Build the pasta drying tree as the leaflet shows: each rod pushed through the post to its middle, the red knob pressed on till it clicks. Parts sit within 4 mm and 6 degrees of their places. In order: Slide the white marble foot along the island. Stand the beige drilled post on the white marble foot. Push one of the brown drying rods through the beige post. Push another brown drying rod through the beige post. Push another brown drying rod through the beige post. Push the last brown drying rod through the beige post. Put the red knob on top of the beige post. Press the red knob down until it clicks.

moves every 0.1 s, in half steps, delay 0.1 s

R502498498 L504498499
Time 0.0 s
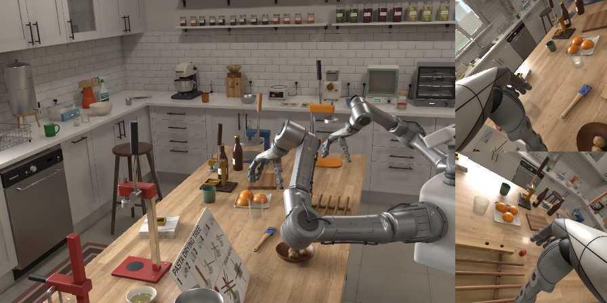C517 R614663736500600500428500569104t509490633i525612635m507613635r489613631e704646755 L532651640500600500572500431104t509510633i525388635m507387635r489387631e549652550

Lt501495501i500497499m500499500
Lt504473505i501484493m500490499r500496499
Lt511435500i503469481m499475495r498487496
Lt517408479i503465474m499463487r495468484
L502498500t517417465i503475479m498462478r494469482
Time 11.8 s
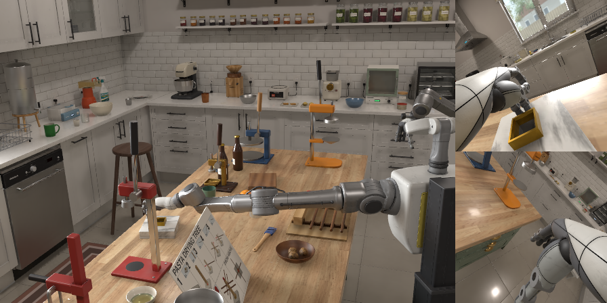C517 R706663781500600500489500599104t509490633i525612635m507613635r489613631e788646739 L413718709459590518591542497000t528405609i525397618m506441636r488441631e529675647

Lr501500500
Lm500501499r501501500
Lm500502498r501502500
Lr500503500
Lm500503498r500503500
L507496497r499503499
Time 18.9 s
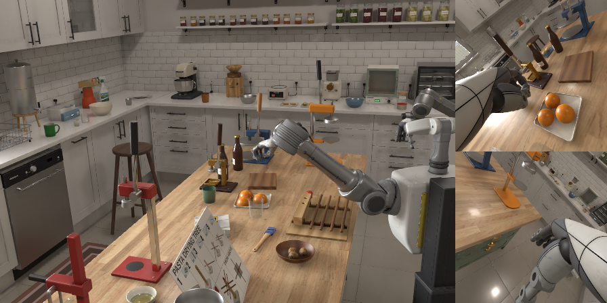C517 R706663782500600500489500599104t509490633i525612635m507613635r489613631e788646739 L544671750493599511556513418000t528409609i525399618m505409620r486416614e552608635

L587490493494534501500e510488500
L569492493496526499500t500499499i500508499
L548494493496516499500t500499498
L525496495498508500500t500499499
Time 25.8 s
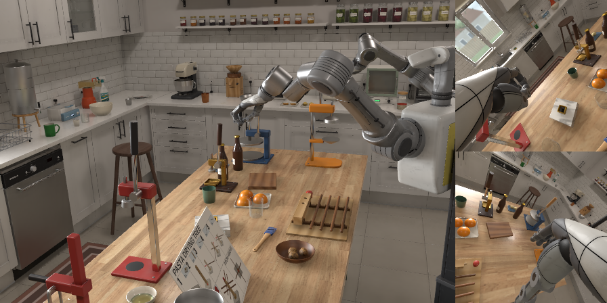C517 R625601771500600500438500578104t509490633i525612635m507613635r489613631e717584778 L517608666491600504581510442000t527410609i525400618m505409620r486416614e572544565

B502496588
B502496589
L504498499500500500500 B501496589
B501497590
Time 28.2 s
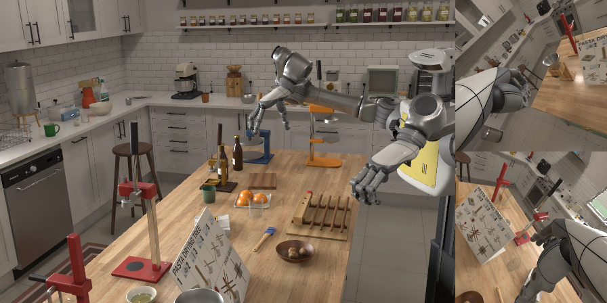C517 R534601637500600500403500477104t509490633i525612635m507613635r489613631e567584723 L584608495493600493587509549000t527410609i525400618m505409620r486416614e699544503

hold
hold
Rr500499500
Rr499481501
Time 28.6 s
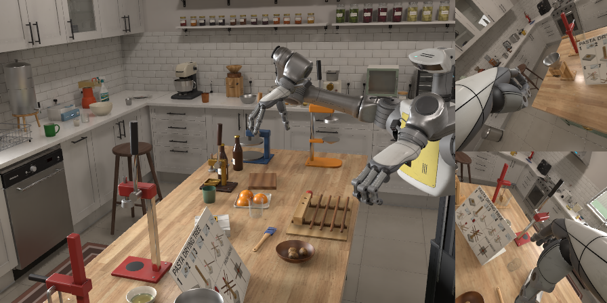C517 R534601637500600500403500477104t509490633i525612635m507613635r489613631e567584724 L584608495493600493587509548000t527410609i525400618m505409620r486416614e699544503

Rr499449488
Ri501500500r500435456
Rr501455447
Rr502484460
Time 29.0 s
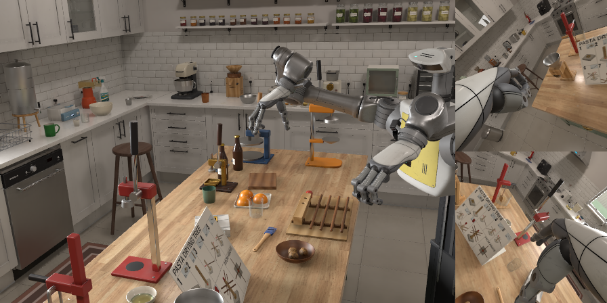C517 R534601637500600500403500477104t509490633i525612635m507613635r488548602e567584724 L584608495493600493587509548000t527410609i525400618m505409620r486416614e699544503

hold
Rr501500493
R501500504t500503501i500498501m500499500r500501495
R497506514500504500500t501507501i500495501m500495500 L500504498498506502500
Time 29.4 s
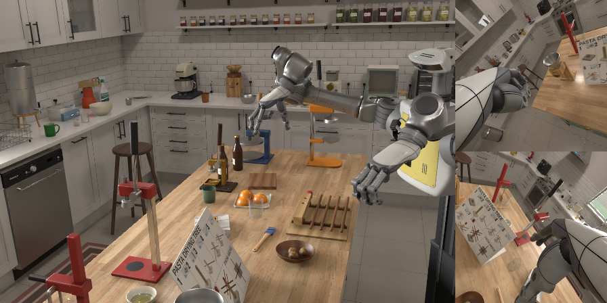C517 R534601637500600500403500477104t509490633i526612635m507613635r490542575e567584724 L584608495493600493587509548000t527410609i525400618m505409620r486416614e699544503

R492514529498508500500t501509500i500491500m500492500 L497512493497512504500
R483530556496516499500t502510500i500492499m500490500 L491526486494524509500
R476544581494524499500t501504500m500490500 L485540481491534513500
R472556600494534499500t501503500m500495500 L479554482491542516500
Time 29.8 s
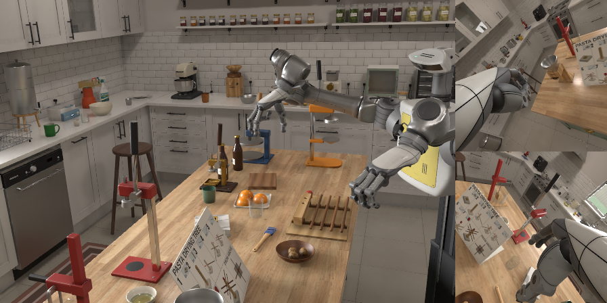C517 R532605643500600499402500483087t510500634i526602636m506604635r489543571e569586729 L582611493489599492591513540000t527410609i525400618m505409620r486416614e700549499

R476560613494538499500t500503500i500497500m500497500 L472562488492546521500
R482560621495542497500t500506500i500496500m500498500 L464568507493548523500
R492558623495544497500t500500499i500498500m500499500 L460570525497546524500t501498498
R502556625495546495500t500499500 L457572544501540525500
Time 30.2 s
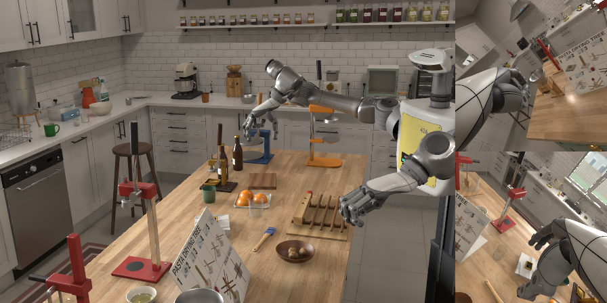C517 R527617665501600494400501509077t511505634i526598635m506598635r489543571e578591746 L575623491474596492596527509000t527410609i525400618m505409620r486416614e700566489

R510552624495548495500 L451570564505534525500
R520548624497550493500 L449566582506530522500t500499499
R531544624497552493500 L449564594506526520500t500498498
R539542624498552491500t500501500 L449562602507522518500t500499499
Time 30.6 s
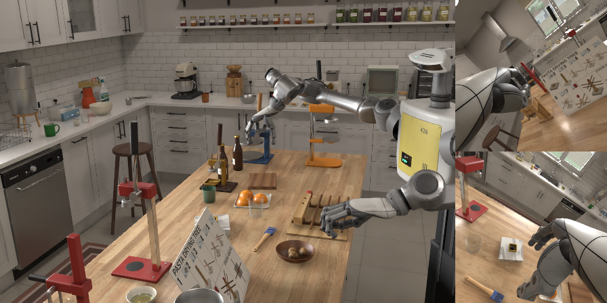C517 R529628690501599489409506542078t511504634i526598635m506598635r489543571e593592761 L564638504458591503590542485000t527410609i525400618m505409620r486416614e694599478

R545540621498554491500 L453558605507518516500t500498498
R552538616498554489500 L455558605507514514500t500499499
R558536611498556487500 L455558605507514514500t500498498
R561532604500556488500 L455560603507512514500t500498499
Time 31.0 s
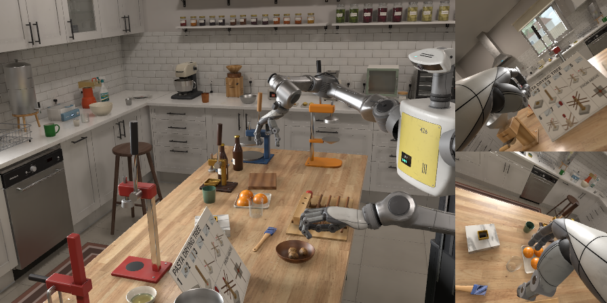C517 R538637715502599486432512573077t511504634i526598635m506598635r489543571e610587771 L554650526450585514582552476000t527410609i525400618m505409620r486416614e681630480

R563530596500554488500 L458560602507512514500
R566530590499554485500 L458564602509512514500
R567530587499554484500 L458564600510512512500
R568530579499554484500 L458566598510510512500t500499499
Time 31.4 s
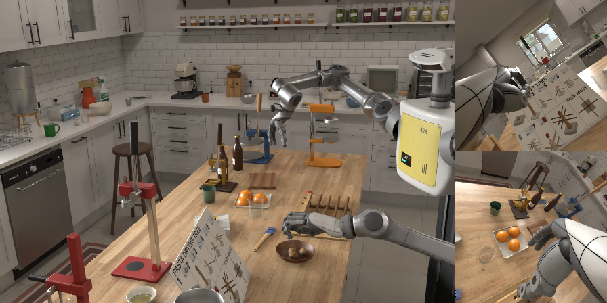C517 R553645737505598483472518594077t511504634i526598635m506598635r489543571e626578776 L543665550443579525573562471000t527410609i525400618m505409620r486416614e666661496

R567530572499554484500 L458570598509510514500t500498498
R566530566499554484500 L459574596509510514500t500499499
R566530560498554481500 L459576594511510514500t500498498
R563530551498552481500 L458578590511510514500t500499499
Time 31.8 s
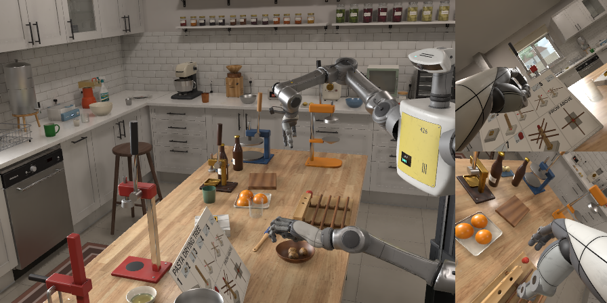C517 R567652752508597479513520597077t511504634i526598635m506598635r489543571e634572776 L533680572439571534565570471000t527410609i525400618m505409620r486416614e658679514

R559532544498552481500 L458580588513510515500
R556536538497554483500 L462576580513508515500t500498498
R553538531497554483500 L468570569512508513500t500499499i500507499
R550540524495552483500 L478552551508506510500
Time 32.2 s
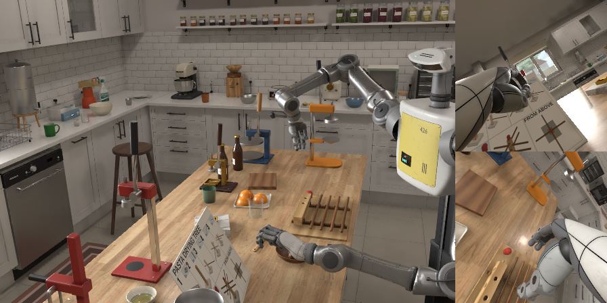C517 R579659761511595472551519584077t511504634i526598635m506598635r489543571e636571776 L525696590435561545556579473000t527410609i525400618m505409620r486416614e651687531

R546542517495552483500 L486534532507504505500t500498498
R537544509495552483500 L493516513t500499499
R532548502495554483500 L500504502
R524552492493552484500 L502498498
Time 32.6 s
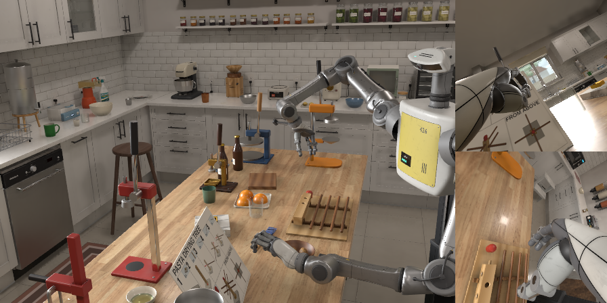C517 R587668764510593465580513558077t511504634i526598635m506598635r489543571e633575777 L522702597434557549552581475000t527410609i525400618m505409620r486416614e648688535

R517558485493552484500
R509562475493552486500
R500566467493554486500 Lt500498498
R492572456492554488500 Lt500499499
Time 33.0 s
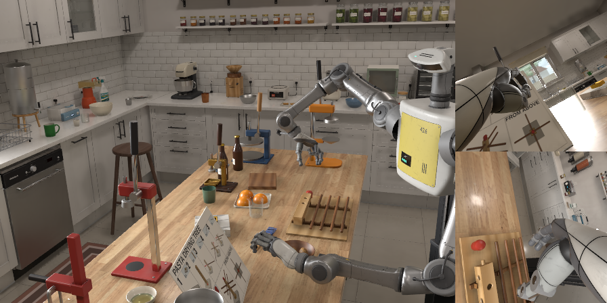C517 R589679761506590458596506527077t511504634i526598635m506598635r489543571e630582778 L522702597434557549552581475000t527410609i525400618m505409620r486416614e649688535

R484576448492554488500 Lt500498498
R475576442494550491500 Lt500499499
R471570441493544493500 Lt500498498
R475554452495534497500 Lt500499499
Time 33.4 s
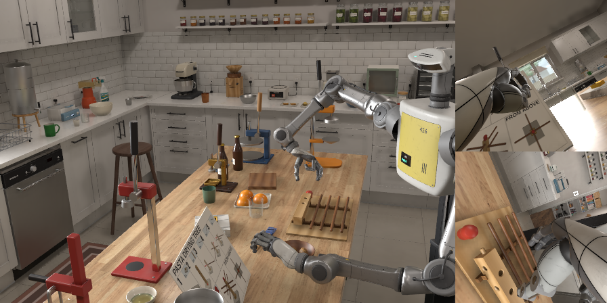C517 R584697749496588452599496485077t511504634i526598635m506598635r489543571e624600780 L522702597434557549552581475000t527410609i525400618m505409620r486416614e649688535

R484534466496522499500 Lt500498498
R493514482498510500500 Lt500499499
R500504492500504502500 Lt500498498
Lt500499499
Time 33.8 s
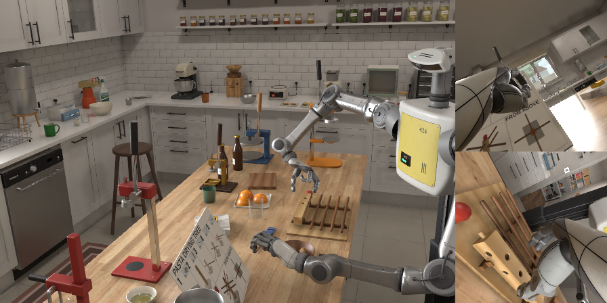C517 R580704744492587451596494472077t511504634i526598635m506598635r489543571e623605779 L522702597434557549552581475000t527410609i525400618m505409620r486416614e649688535

Lt500498498
Lt500499499
Lt500498498
R502496498 L503498496t500499499
R505494497 L503498495t500498498
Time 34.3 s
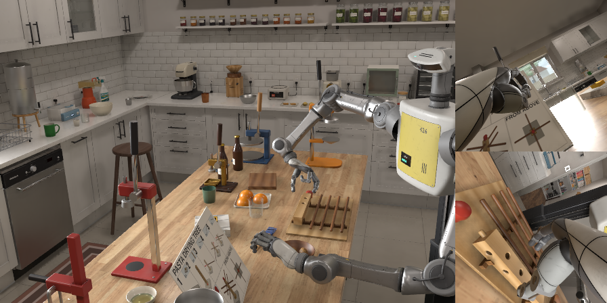C517 R580704743490587451596495472077t511504634i526598635m506598635r489543571e623605779 L522702597434557549552581475000t527410609i525401618m505409620r486416614e649688535

L503498495t500499499
Lt500498498
Lt500499499
Lt500498498
R502500498t500502500i500497500m500498500 Lt500499499
R501504494t501505500i500494500m500495500 Lt501498498
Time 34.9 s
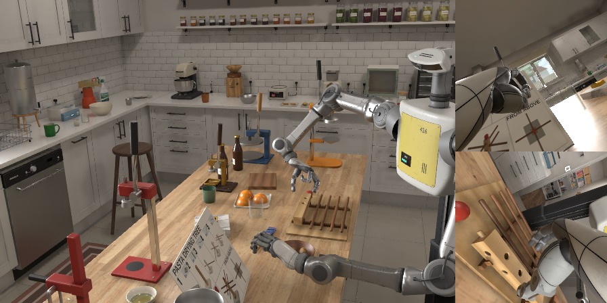C517 R580704743490587451596495472077t511504634i526598635m506598635r489543571e623605780 L522702596434557549552581475000t527410609i525401618m505409620r486416614e649688535

R500512488i500494500 Lt500499499
R500526480t501504500i500494500m500495500e483524495 Lt501498498
R499536473t501504500i500494500m500495500 Lt500498499
R498540471t501504500i500495500m500495500 Lt501498498
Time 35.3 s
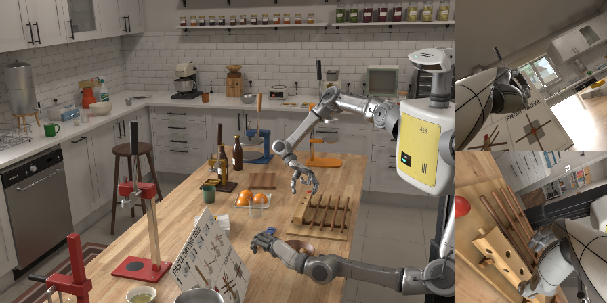C517 R580707741490587451596495472066t512509634i526591635m506593635r489543571e622607779 L522702596434557549552581475000t527411609i525401618m505409620r486416614e649688535

R499540473t501504500i500495500m500495500 Lt500498499
R498536477t501504500i500495500m500495500 Lt500498498
R500528482t501504500i500495500m500495500 Lt500499499
R501520486t501504500i500495500m500495500 Lt500498498
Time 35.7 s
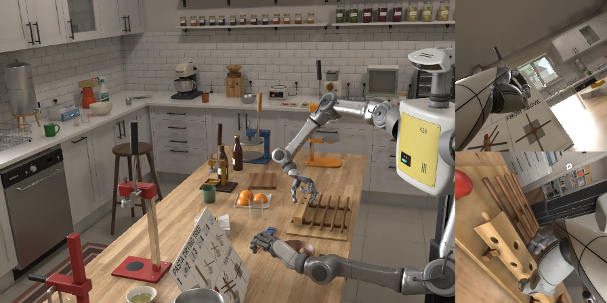C517 R579716736491587451596494472053t513515634i526583635m506585635r489543571e618616777 L522702596434557549552581475000t527410609i525401618m505409620r486416614e649688535

R502512490t501504500i500495500m500495500 Lt500499499
Rt501504500i500496500m500495500 Lt501498498
R503500496t501504500i500496500m501495500 Lt500499499
Rt501504500i500496500m501495500 Lt501498498
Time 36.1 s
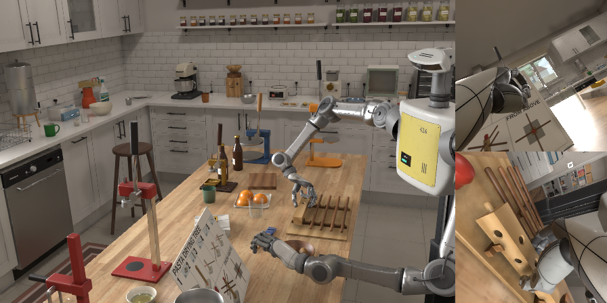C517 R579719734490587451596495472042t514520634i526577635m506579635r489543571e618617777 L522702596434557549552581475000t527410609i525401618m505409620r486416614e649688535

Rt501504500i500496500m500495500 Lt500499499
Rt501504500i500501500m500495500 Lt501498498
Rt501504500m500495500 Lt500499499i499506499
Rt500500501m500500499 Lt501498498
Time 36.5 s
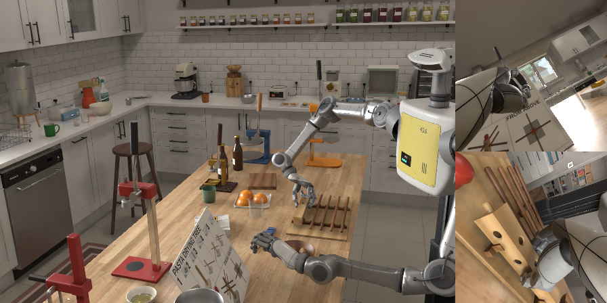C517 R579719734490587451596495472035t514524634i526575635m507574636r489543571e618617777 L522702596434557549552581475000t527411609i525401618m505409620r486416614e649688535

Rt501514497i499491498m499492497r500500499 Lt500499499
Rt503528491i498484496m499485494r500500497 Lt501498498i500506499
Rt504538486i498481495m499480492r500500497 Lt500499499
Rt504536486r500500497 Lt501498498
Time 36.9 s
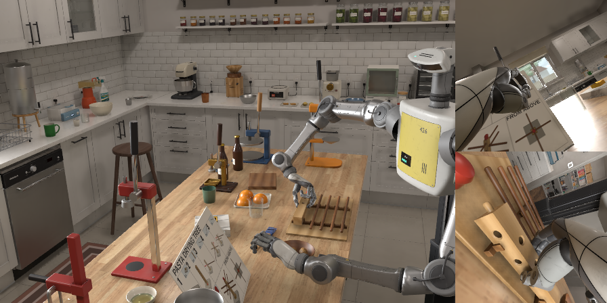C517 R579719734490587451596495472031t515526634i525573635m507573635r489544570e618617777 L522702596434557549552581475000t527411609i525401618m505409620r486416614e649688535

Rt504537486i498481495m499479492r500500497 Lt500499499
Rt504537485i498481494r500500497 Lt501498498
Rt504537485r500500497 Lt500499499
R502494498t504537485m499480491r500501497 Lt501498498
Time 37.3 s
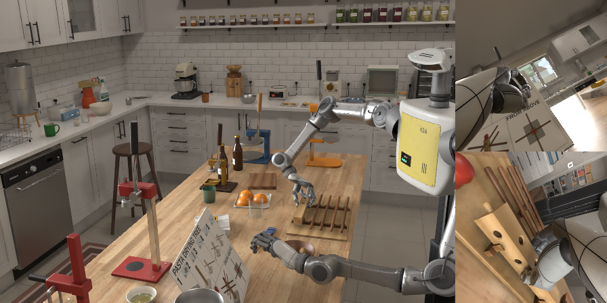C517 R579719734490587451596495472030t515527634i526573635m507573636r489544565e618617777 L522702596434557549552581475000t527411609i525401618m505409620r486416614e649688535

R502488498t504537485r500501497 Lt500499499
R502474498t503537486r500501497 Lt501498498
R504458499t503537486r500501498 Lt500498499
R504442499t503537485 Lt501498498
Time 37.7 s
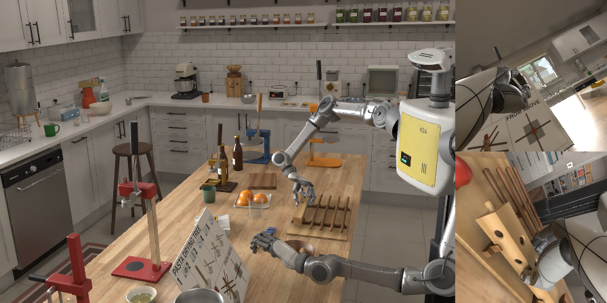C517 R579716734490587451596495472030t515527634i526572635m507573636r489545562e619614778 L521702596434558549552581475000t527411609i525401618m505409620r486416614e649688535

R504436499t503537485r499502499 Lt500499499
R502446500t503537485 Lt500498498
R502464500t503537485 Lt500499499
R502482498t503537485 Lt501498498
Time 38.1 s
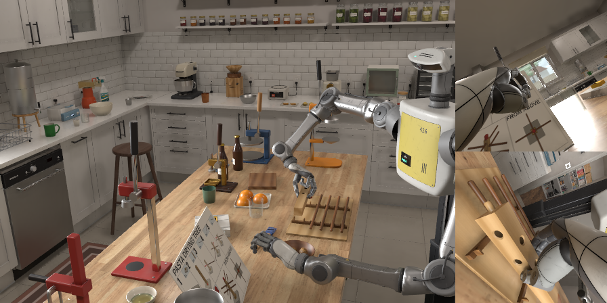C517 R579705734490587451596495471030t515527634i526572635m507573636r489547560e621606779 L522702596434557549552581475000t527411609i525401618m505409620r486416614e649688535

R502492498t503537485
Rt503537485
Rt503537485 Lt500499499
R501496496t503537485 Lt501498498
R489490492502498502500t503537486 Lt500499499
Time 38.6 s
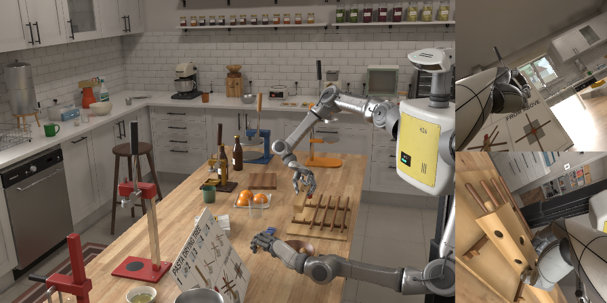C517 R579704734490587451596495472030t515527634i526572635m507573636r488547560e621606779 L522702596434557549552581475000t527411609i525401618m505409620r486416614e649688535

R473482482505496505500t503537486 Lt501498498
R447470469508492510500t503537485 Lt500499499
R423460454512490513500t503537485 Lt501498498
R405452445515486515500t503537485 Lt500499499
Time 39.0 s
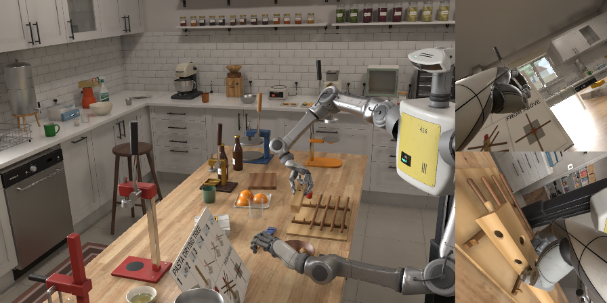C517 R570700730488588454597500476030t515527634i526572635m507573636r488547560e616607776 L522702596434557549552581475000t527411609i525401618m505409620r486416614e649688535

R396448439519484518500t503537485 Lt501498498
R390444439520484520500t503537486
R389444441522484521500t503537486e417506445
R391444442524482521500t503537485e415500436 Lt500499499
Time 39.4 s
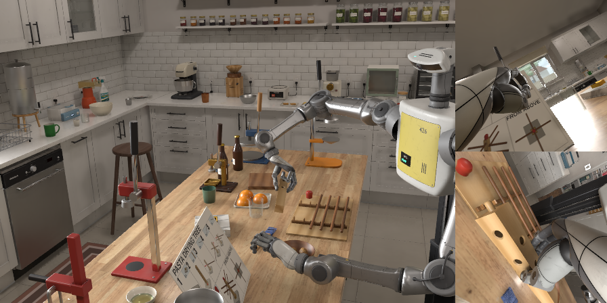C517 R547690719482592465598515488030t515527634i526572635m507573636r488547560e600610768 L521702596434558549552581475000t527411609i525401618m505409620r486416614e649688535

R391444444526480523500t503537485e412494428 Lt501498498
R389442443526478523500t503537486 Lt500499499
R388446445530476524500t503537486 Lt501498498
R388448447533476527500t503537485
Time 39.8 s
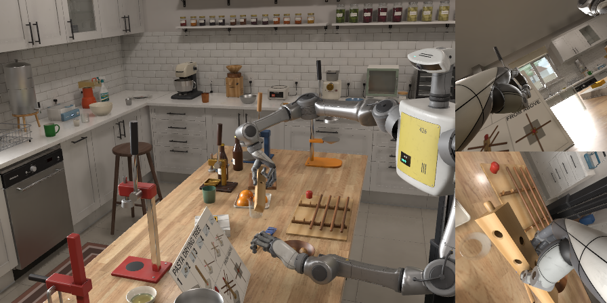C517 R523679709472594478595530506030t515527634i526572635m507573636r488547560e583608752 L522702596434558549552581475000t527411609i525401618m505409620r486416614e649688535

R388448449535474527500t503537485
R393450454537470528500t503537486
R398454459539468528500t503537486
R409460466539468528500t502537486
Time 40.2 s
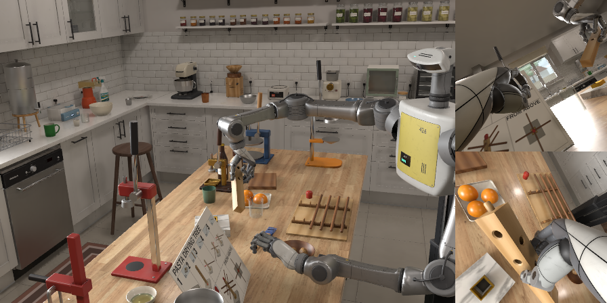C517 R499670700458591494585541534030t515527634i526572635m507573636r488547560e568602732 L521702596434558549552581475000t527411609i525401618m505409620r486416614e649688535

R416466471541466529500t502537485
R429474480542466527500t502537485
R438480484542466525500t502537486
R451490492540464524500t502537486
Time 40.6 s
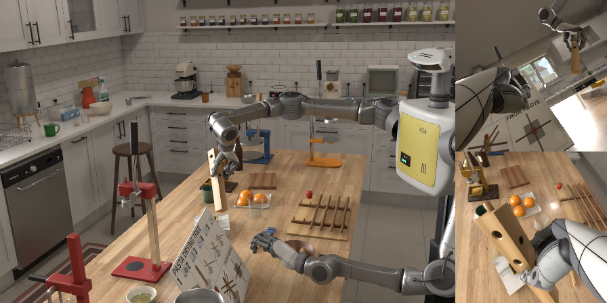C517 R480663696443582508566540564030t515527634i526572635m507573636r488547560e562597717 L522702596434557549552581475000t527411609i525401618m505409620r486416614e649688535

R462496499540462524500t502537486
R476506506538462522500t502537485
R488514510538462522500t502537486
R500524518539460520500t502537486
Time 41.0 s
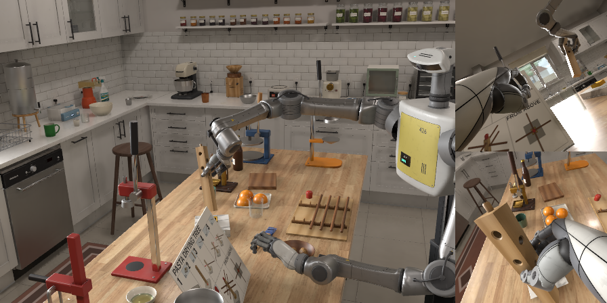C517 R472663696430571512543529585030t515527634i526572635m507573635r488547560e562596715 L522702596434557549552581475000t527411609i525401618m505409620r486416614e649688535

R512532523537460520500t502537486
R523538527533462517500t502537486
R529540526530466514500t502537486
R526530522522476511500t502537486
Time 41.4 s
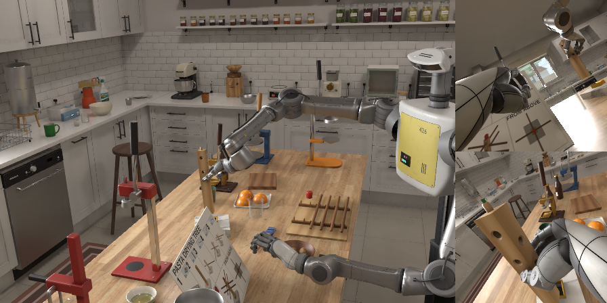C517 R473669700418556506511506599030t515527634i526572635m507573635r488547560e564597722 L522702596434557549552581475000t527411609i525401618m505409620r486416614e649688535

R520520512513484507500t502537486
R511508506t502537486 Lt500498499
R508502502502498500500t502537486 Lt501498498
Rt502537486 Lt500499499
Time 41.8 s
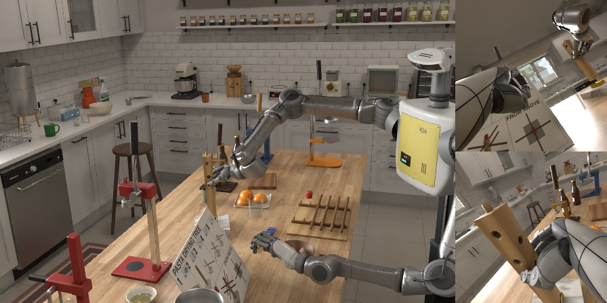C517 R476673703415553502501498600030t515527634i526572635m507573635r488547560e565598724 L522702596434557549552581475000t527411609i525401618m505409620r486416614e649688535

R504496499t502537486 Lt500498498
Rt502537486 Lt500499498
Rt502537486 Lt501498498
Rt502537486m499480492 Lt500499499
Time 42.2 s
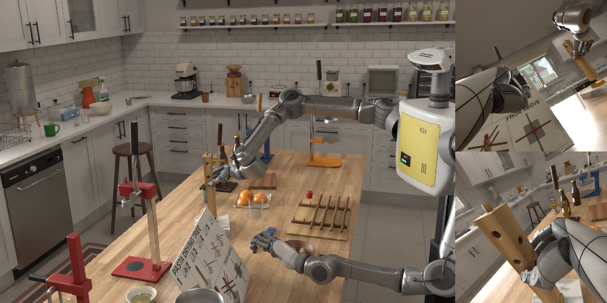C517 R476673703415553502501498600030t515527634i526572635m507573635r488547560e565598725 L522702596434557549552581475000t527411609i525401618m505409620r486416614e649688535

R504494499t502537486 Lt501498498
Rt502537486 Lt500498499
Rt502537486 Lt501498498
Rt502537486
Rt502537486
R504498499t501537486
R504500499502500502500t501537486
R506504499501500504500t501537486 Lt500499499
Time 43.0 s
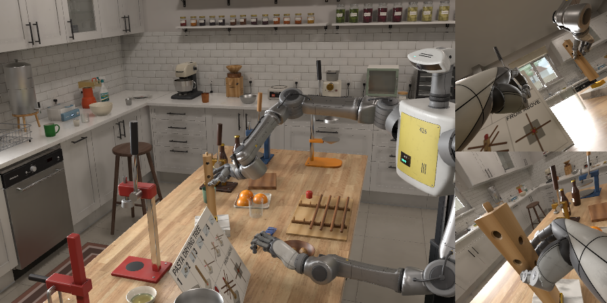C517 R476673703415553502501498600030t515527634i526572635m506573636r488547560e565597725 L522702596434557549552581475000t527411609i525401618m505409620r486416614e649688535

R507508497501500506500t501537486 Lt501498498
R507514497t501537486 Lt500499499
R506518499499500504500t501537486 Lt501498498
R504522499t501537486
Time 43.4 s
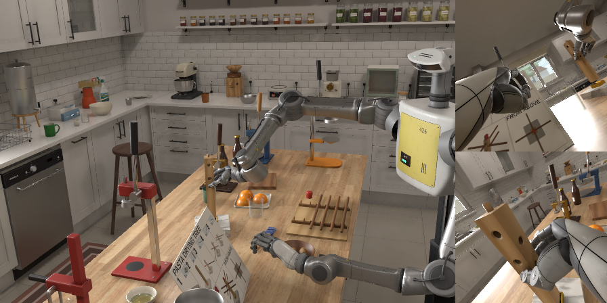C517 R476676703414550502501497600030t515527634i526572635m506573636r488547560e565600724 L522702596434557549552581475000t527411609i525401618m505409620r486416614e649688535

R504526499t501537486
R504530499t501537486
R504532499t501537486
R504534499t501537486e494528480
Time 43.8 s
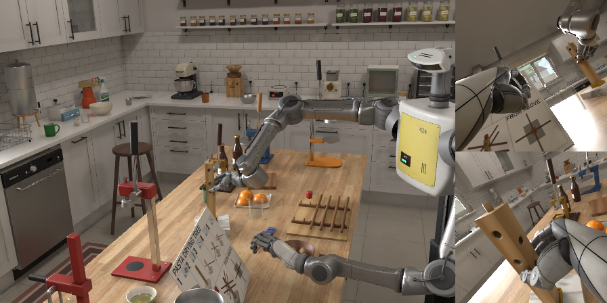C517 R476683703413549502501498600030t515527634i526572635m506573636r488547560e564605722 L522702596434557549552581475000t527411609i525401618m505409620r486416614e649688535

R504532499t501537486e492526476
R504526499t501537486
R504518499t501537486
R504508499t501537486
